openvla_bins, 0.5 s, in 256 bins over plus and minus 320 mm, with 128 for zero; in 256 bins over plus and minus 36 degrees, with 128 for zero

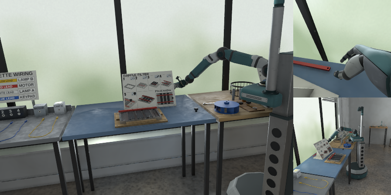R 203 -48 2026, -68 72 14, -9 -26 96, 22, tips 15 21 125, 15 72 125, 6 44 74. Base. Camera 573, -6 -96 -27

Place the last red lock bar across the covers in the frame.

106 132 129 128 120 127 60 128 128 128 128 128 128 128 128 128 128 128 128
